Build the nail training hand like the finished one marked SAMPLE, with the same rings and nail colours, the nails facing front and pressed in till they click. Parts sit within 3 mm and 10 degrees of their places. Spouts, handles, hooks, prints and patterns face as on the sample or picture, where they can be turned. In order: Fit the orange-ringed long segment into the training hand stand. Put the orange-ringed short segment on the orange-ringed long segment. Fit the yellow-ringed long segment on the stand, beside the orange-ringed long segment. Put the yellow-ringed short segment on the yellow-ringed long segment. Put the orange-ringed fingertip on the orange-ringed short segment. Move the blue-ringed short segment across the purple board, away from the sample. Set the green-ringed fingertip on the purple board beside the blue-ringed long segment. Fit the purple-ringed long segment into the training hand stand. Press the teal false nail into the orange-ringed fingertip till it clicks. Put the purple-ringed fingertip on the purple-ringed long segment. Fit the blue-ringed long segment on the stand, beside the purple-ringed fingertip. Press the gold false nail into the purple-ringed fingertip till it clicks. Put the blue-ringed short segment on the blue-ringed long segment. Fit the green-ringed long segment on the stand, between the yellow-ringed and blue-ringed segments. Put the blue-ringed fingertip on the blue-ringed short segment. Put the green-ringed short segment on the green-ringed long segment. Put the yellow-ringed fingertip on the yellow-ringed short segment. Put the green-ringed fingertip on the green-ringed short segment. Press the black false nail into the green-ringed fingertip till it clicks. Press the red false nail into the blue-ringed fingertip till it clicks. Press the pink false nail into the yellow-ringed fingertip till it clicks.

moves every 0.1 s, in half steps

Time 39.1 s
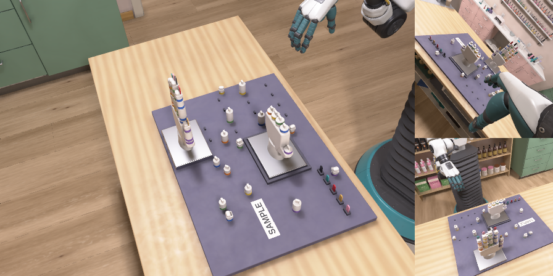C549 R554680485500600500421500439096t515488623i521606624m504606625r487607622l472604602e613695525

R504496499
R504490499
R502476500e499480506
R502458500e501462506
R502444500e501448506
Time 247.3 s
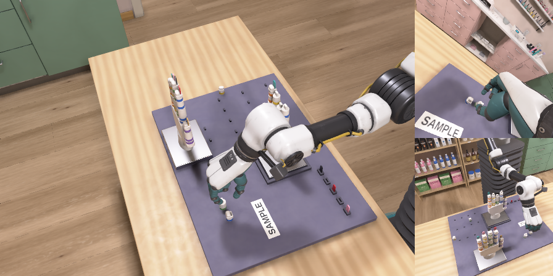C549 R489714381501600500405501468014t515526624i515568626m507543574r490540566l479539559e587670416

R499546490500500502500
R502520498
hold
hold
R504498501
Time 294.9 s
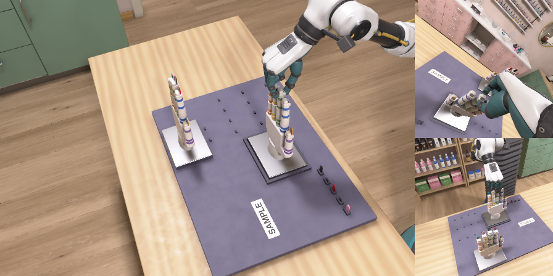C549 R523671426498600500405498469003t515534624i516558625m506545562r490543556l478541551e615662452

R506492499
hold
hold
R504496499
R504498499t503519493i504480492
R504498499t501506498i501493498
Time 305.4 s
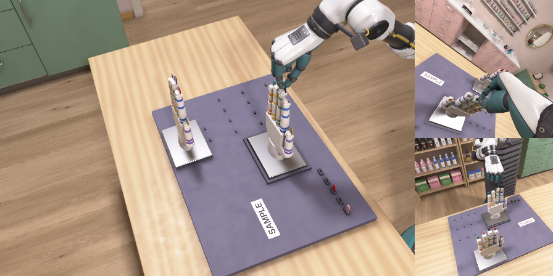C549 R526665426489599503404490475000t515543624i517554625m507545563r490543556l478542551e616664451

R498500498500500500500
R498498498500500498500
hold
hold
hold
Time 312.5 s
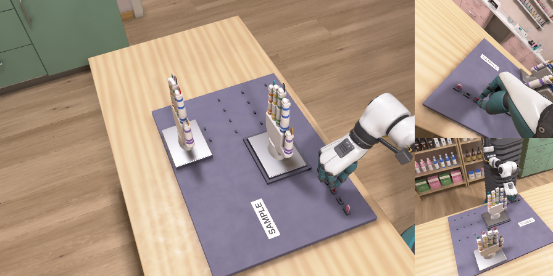C549 R556725397500600500406500466000t515539625i517553626m506543574r490540566l478539559e652690432

R500488500t501509497i501491497m500500499r500500499l500500499
R502476500t502516493i503484493m500500497r500500497l501500497
R502458500t502520492i504479491
R502444500m500500497r500500497l501501497
R498420502500502500500m500500497r500500497l501501497
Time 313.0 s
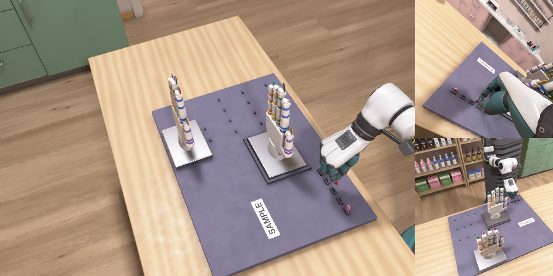C549 R555716397500600500406500466000t514541624i517552626m506543571r490540562l479539556e650689432

R495400503500504502500m500500497
R489390509497506504500t504518493m500500497r500500497l500500498
R484392516497506504500
R475394523498506502500m500500497r500501497l500500498
R468396530498506502500
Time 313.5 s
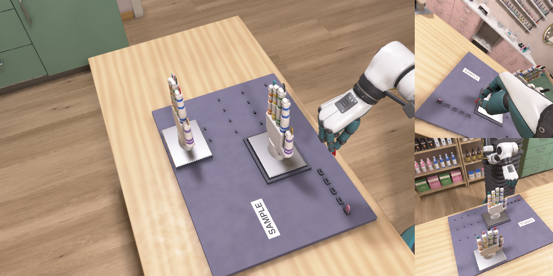C549 R550689401497600498404497471000t514540624i517552626m506544566r490541558l479540553e639685434

R459402537497506504500i504481491m500500497l500501498
R452412544497506504500m500501498r499501499
R445422549497506504500
R442426553499506504500
R440434552499506504500t505519492m500501499r500501499l500501499
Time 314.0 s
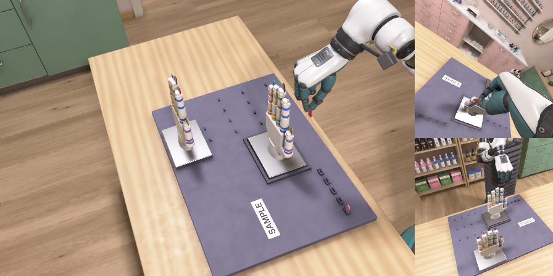C549 R536668414494600497403493477000t514540624i517552625m506545564r490542557l478541551e622672443

R445444549497504504500
R456462540
R472480528500502502500
R488494512
R497496504
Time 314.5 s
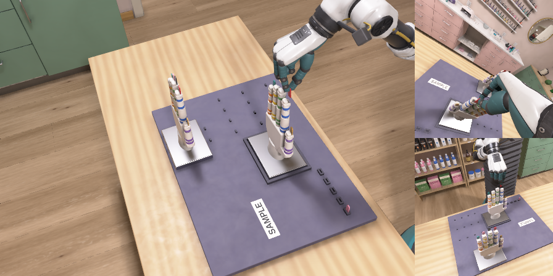C549 R527662421493600496403492479000t515541624i517552625m506545563r490542556l478542550e615663448

hold
hold
hold
R502500498500504502500
R502502498498510502500
R501504496496516501500
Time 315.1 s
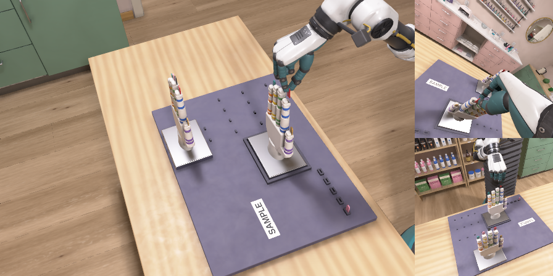C549 R527663421492600495402491482000t515541624i517552625m506545563r490542556l478542550e616664448

R501504496494518501500
R501506496496514501500
R502506498
R502506498500502500500
R502506498
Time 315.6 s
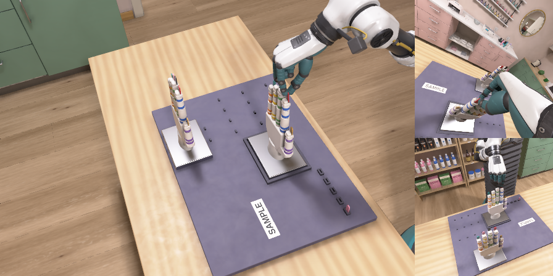C549 R526665421491599493401490491000t515541624i517552625m506545563r490542556l478542550e617666446

R502508498
R504510499
R502496498
hold
Rt506518493r500501500
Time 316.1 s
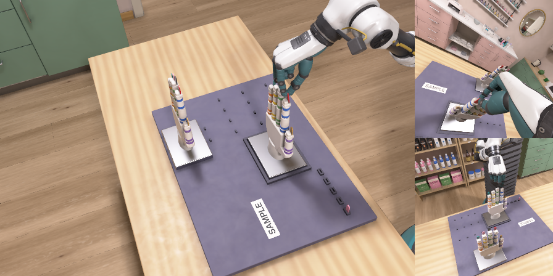C549 R526665421491599493401490492000t515541623i516552625m506545563r490542556l478542550e617666446

hold
hold
hold
R504498499500500502500t505520491i504478490
R508498497503500510500t505524489i505475488
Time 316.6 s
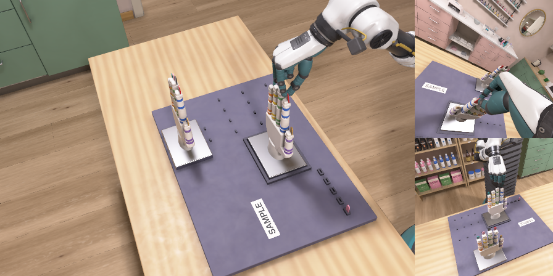C549 R526665421490599493401490491000t515541624i517552625m506545563r490543556l478542550e617666446

R512500498507500521500i505475487
R510504497505500519500t506524489i505474487
R508508497503500508500
R504512499
R502516498
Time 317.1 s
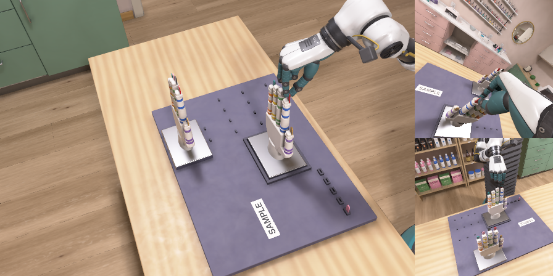C549 R527666421480598496403479491000t515542623i517552626m506545563r490543556l478542550e622670448

R502518500
R502520498
R502522498
R502520498
R502524500
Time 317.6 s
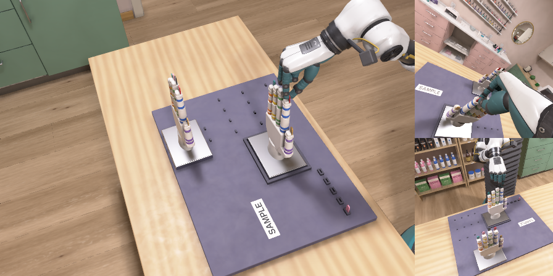C549 R528668421479598496403479491000t515542623i516553626m506545563r490543556l478542550e623671448

R500528500
R500528498t503523489i505473486
hold
R500526498
hold
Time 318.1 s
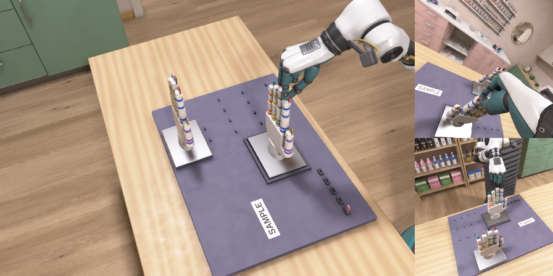C549 R528668421478598496403478491000t514545622i517554626m506545563r490543556l478542550e623672449

hold
R502512498
R502500498
R500500498
hold
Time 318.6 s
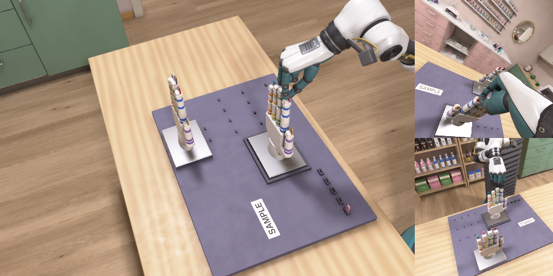C549 R527668421480598496403480491000t513545622i517554626m506545563r490543556l478542550e623671448

R504500499
hold
hold
hold
hold
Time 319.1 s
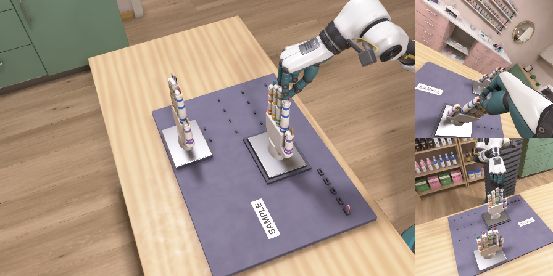C549 R528668421480598497402480491000t513545622i517554626m506545563r490543556l478542550e623671448

hold
hold
hold
R502498498500506500500
R502496498500512500500
R502496498500516500500
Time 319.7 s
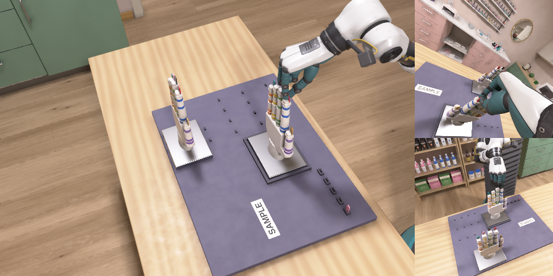C549 R528668421480598497402480495000t513545622i517554626m506545563r490543556l478542550e623672446

R502498498502518500500
hold
R504500499500504500500t507521490
hold
R504500501
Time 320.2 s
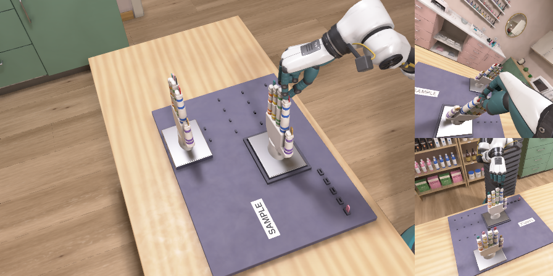C549 R528668421479598499402480503000t512545622i517554626m506545563r490543556l478542550e623672443

hold
hold
R502500498500516498500
R503500496500530498500t506516493i503479490
R503500494502524500500t502505498i501493497
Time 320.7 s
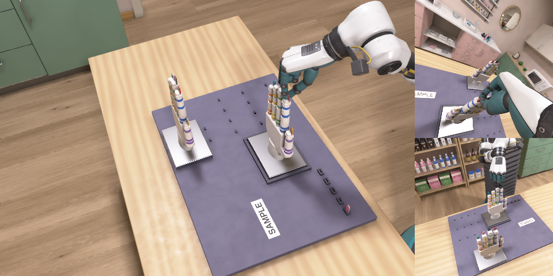C549 R528668421480598501403480515000t512545622i517554626m506545563r490543556l478542550e622672438

R503500496502510500500t500499500i500501500
Rt500497500i499503500
Rt500495501i499504500
Rt502488502i498508499m500498503r500498503l500499503
Rt504487502i499508499m500499504r500497504
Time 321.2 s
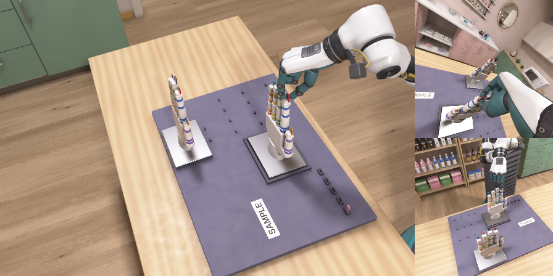C549 R527669421480598502404480517002t512536623i516561626m506544565r490542558l478541552e622673436

Rt503493502i499506499m500500506r500498507l501498506
R502492498i500501500m500500504l501499503
R502476498i500498500m500498505r500499503
R505460497m500499504r500500502l500500502
R514460486m500499503r500500502
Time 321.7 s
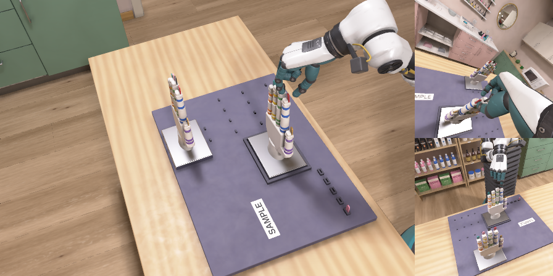C549 R528664420480598502404480517006t515532625i516563625m506543572r490540564l478540557e621671435

R526476473500498500500m500500502r500500502
R541502455500492498500m500501502l500500502
R553520441499488494500r500500501
R560538434499484492500
R560546432499480492500
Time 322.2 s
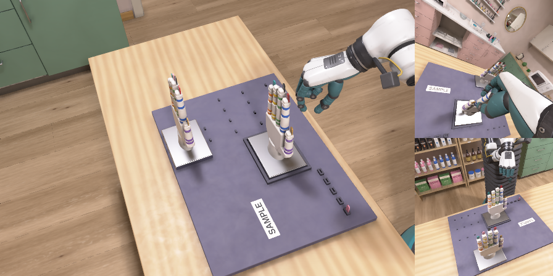C549 R539668407484599500402484508006t515532625i516562625m506544574r490540566l478539559e627675426

R560552432501478492500
R558556433501478492500
R555564437501478492500
R552568443501478492500
R548576448501478490500
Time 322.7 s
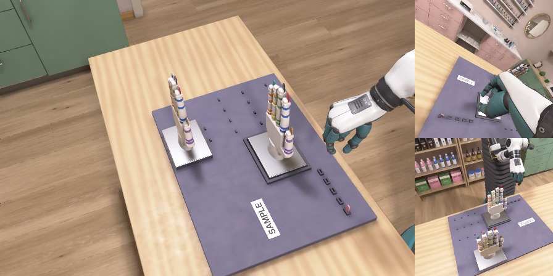C549 R553685391491600499401491488006t515532625i516562625m506544574r490540566l478539559e642683415

R541582455501478490500
R533590462501478492500
R526592469501480492500
R519594476501482492500
R514592484503484494500
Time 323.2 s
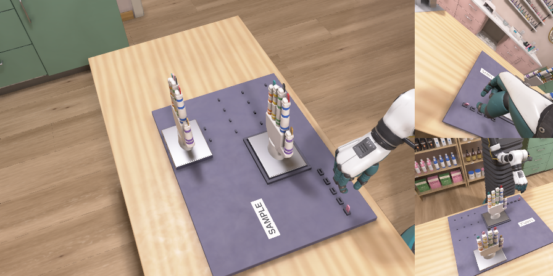C549 R560710382499600500405499470006t515532625i516562625m506544574r490540566l478539559e653688415

R509578491502488498500
R507558495500494500500
R504530499
R502508500500500500500
hold
hold
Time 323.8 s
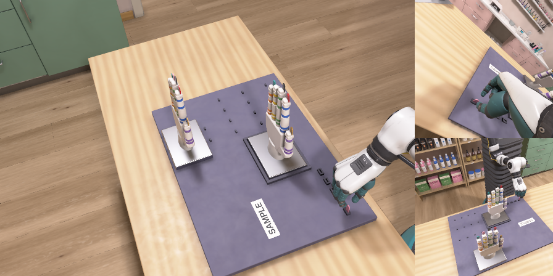C549 R561720382500600500406500466006t515532625i516562625m506544574r490540566l478539559e656689417

hold
R502504500500502500500
R502510500500504500500
R502516500
R502514498
R502510498
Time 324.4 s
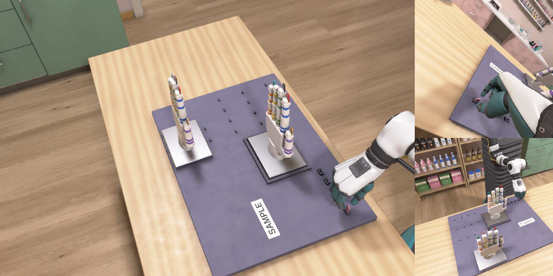C549 R561724382500600500405500468006t515532625i516562625m506544574r490540566l478539559e657690417

R502506500
hold
hold
hold
Rt500506500i500497501
hold
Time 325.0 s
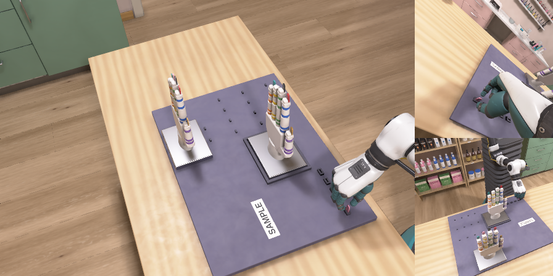C549 R561725382500600500405500468005t515533625i516562625m506544574r490540566l478539559e657690418

Rt500506500i500495500
Rt500505500i500493500
Rt500505500i501493500
Rt500505499i501493499
R502492498t501507498i502491497
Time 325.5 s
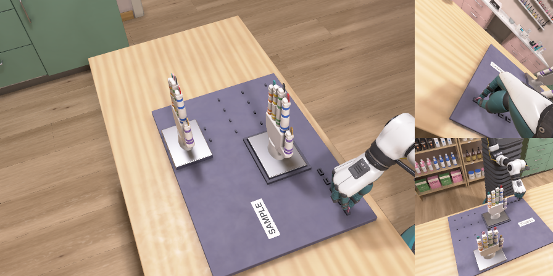C549 R561725382500600500405500468000t515540625i516555626m506544574r490540566l478539559e657690418

R502484498t502515494i503485494m500500497r500500497l501500498
R500472500t503521491i504479491
R499460504t502521491m500500497r500500497l501501497
R493446519i503479491m500500497r500500497
R482436540m500500497r500500497l500500498
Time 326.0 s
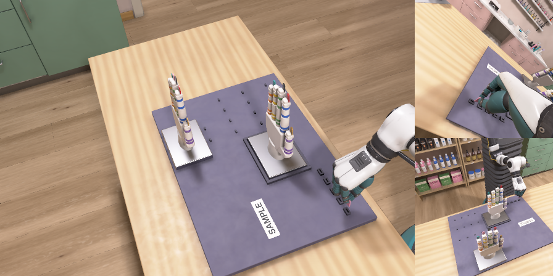C549 R560717384500600500405500468000t514542624i516553626m506544570r490540562l479540556e655689418

R474430559500502500500m500500497r500500497l500500498
R468428568498504502500
R468428572498504502500t504519492m500500497r500501497l500501498
R468426572497506504500
R468424572497506504500
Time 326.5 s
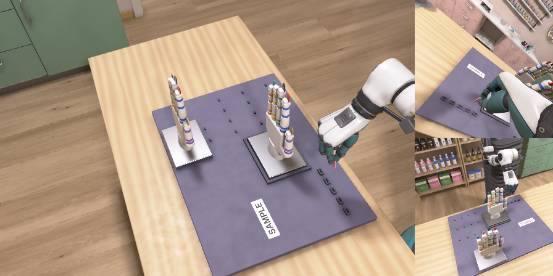C549 R552699401498600499404498471000t515542624i517553626m506544566r490541558l478541553e642686435

R468426572497506504500m500500497r500501498l500501498
R466426574497506504500
R466426574497506504500
R466424572497506504500m500501499r499501499
R464426570497506504500
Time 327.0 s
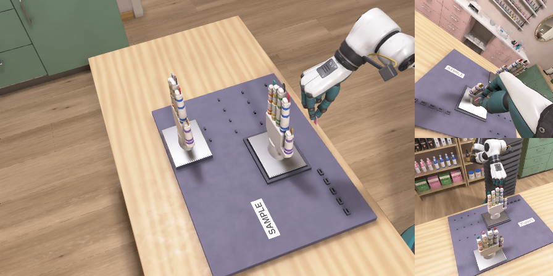C549 R542681420495600497403494476000t515542624i517553626m506544563r490542556l478542551e630675458

R461426565497508504500
R455424562497508504500
R449432545
R444444525500502502500
R449464503
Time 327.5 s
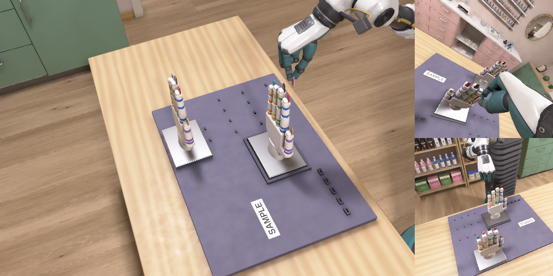C549 R529664434493600495402492481000t515542624i517553626m506545563r490542556l478542551e620661466

R457482490
R471494488
hold
hold
hold
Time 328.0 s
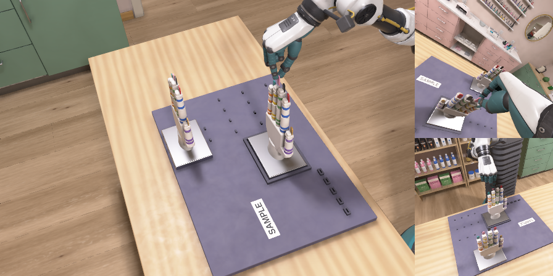C549 R523662433493600495402492481000t515542624i517553626m506545563r490542556l478542551e615659458

R504496501500500502500t505520492r500501500
hold
hold
hold
R504500499
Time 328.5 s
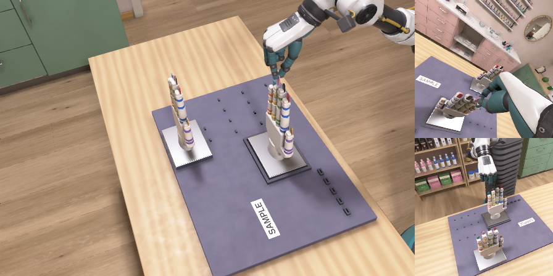C549 R523662433492600495402491481000t515542624i517553626m506545563r490543556l478542551e615660458

R504502499502502502500
R506504499501502504500
R506504499
R506506501
R502506500500500502500
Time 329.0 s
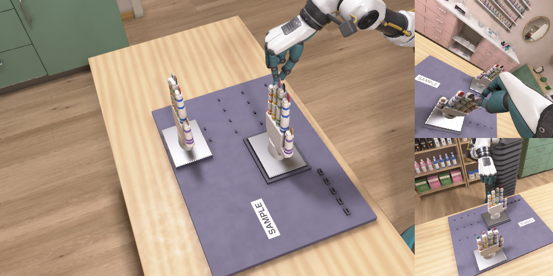C549 R523665433490599496402490482000t515542624i517553626m506545563r490543556l478542551e617661459

R502506498
R502506498
R504508499
R504510499
R502494498
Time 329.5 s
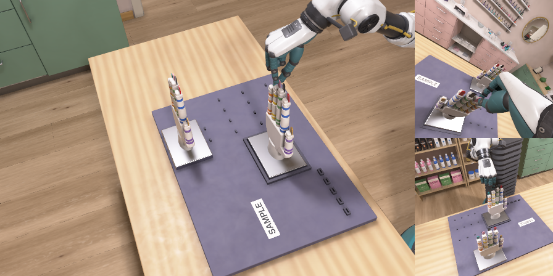C549 R523666433489599496402488482000t515542624i517553626m506545563r490543556l478542551e618662460

hold
hold
hold
hold
hold
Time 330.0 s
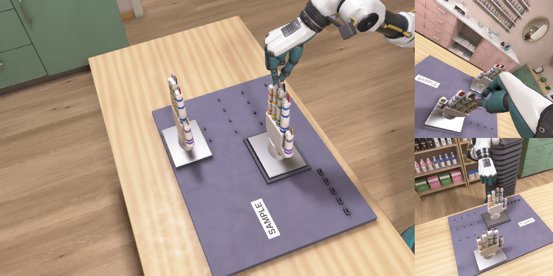C549 R523666433489599496402489482000t515542624i517553626m506545563r490543556l478542551e617662460

R504498499502500502500t506524489i505475488
R506500497505500509500t506526488i505473487
R509502495509500511500i505473486
R506506497
R504510499502500502500
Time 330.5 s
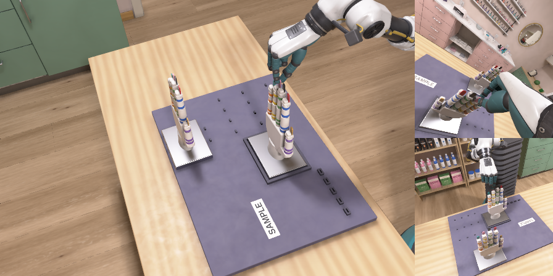C549 R524666433484599500403484481000t515542624i517553626m506545563r490543556l478542551e619664460

R502514498
R502516498500500500500
R502518498
R502516498
R502518498
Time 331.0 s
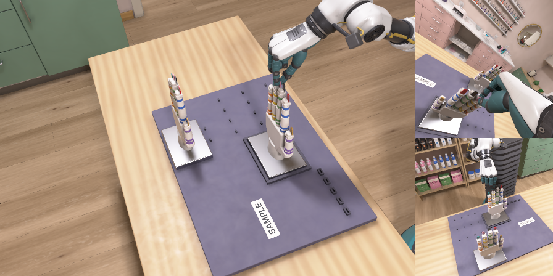C549 R524668433482598500403483481000t515543624i517554626m506545563r490543556l478542551e620665461

R502522498
R502526498
R502528498
R500528498t503524488
R498500498500500498500
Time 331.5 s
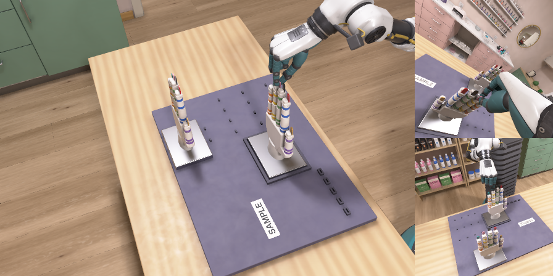C549 R524668433481598499403482481000t514545623i517555626m506545563r490543556l478542551e621665461

hold
hold
hold
hold
hold
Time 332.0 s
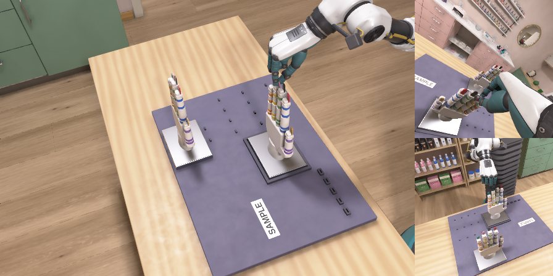C549 R524668433482598500403482481000t514545623i517555626m506545563r490543556l478542551e621665461

hold
R503500496501516496500
R503500496501528496500t503518492i503477490
R503500496500522498500t501506498i501492498
Rt500499500i499501500
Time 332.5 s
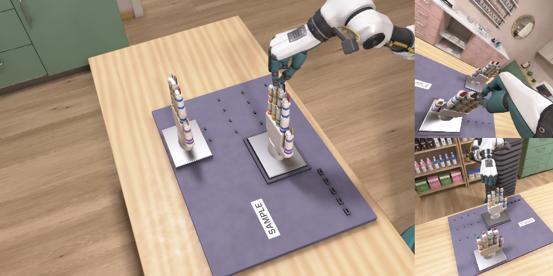C549 R524668432483599502402484494000t514544623i517556627m506545563r490543556l478542551e620667455

Rt500496500i499503500
Rt500495500i499504499
Rt501489500i499508498m500499505r500499502l501498502
Rt501490501i498507498m500499504r500498506l500499503
Rt501493501i499504499m500499508r500499504l501498505
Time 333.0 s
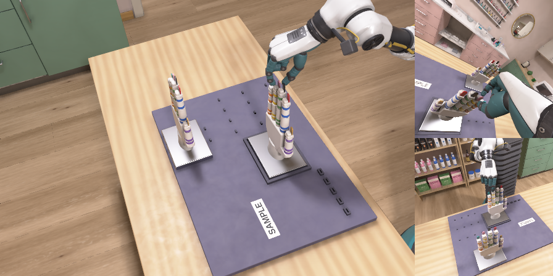C549 R524668433484599502401484495006t514533624i515564625m507544567r490541560l478541554e620667455

R505492497i500500501m500500505r500499503l500499503
R502478498i500498501m500501504r500500502
R504464501m500500502l500500502
R511458510m500500502r500500502
R522462519t501494500i500505500m500500502r500500502
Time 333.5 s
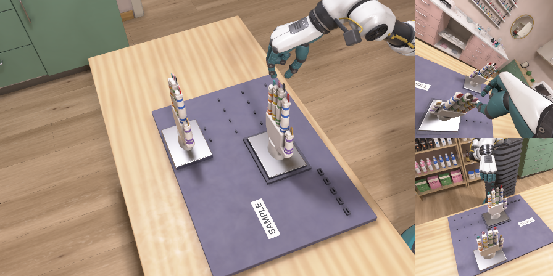C549 R525662434484599502401484495007t515531624i515563626m507544572r490541563l478540557e618665455

R536468535t501482500i500517500m500500502r500500502l500500502
R544474546t500480500i499519500r500500502
R542482544
R534492531r500499501l501500501
R520496513i500502500
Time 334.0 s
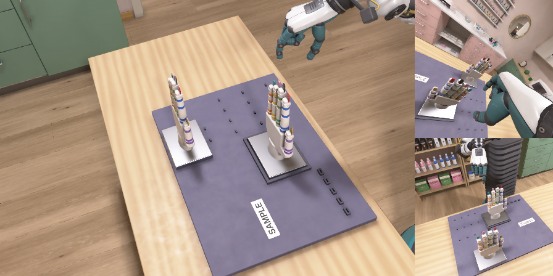C549 R534658444483599502402484495037t515511624i515582626m507544574r490540566l478540559e624658478

hold
hold
hold
hold
R502498500
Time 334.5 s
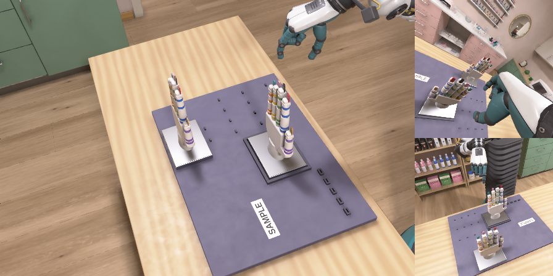C549 R534658443484599502401484495038t515510624i515583626m507544574r490540566l479540560e625656480

hold
hold
hold
hold
hold
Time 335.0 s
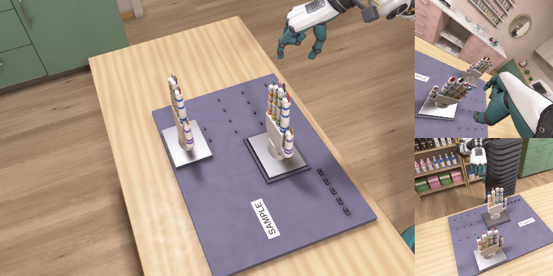C549 R534658444484599502401484495038t515510624i515583626m507544574r490540566l479540560e625656480

hold
hold
hold
hold
hold
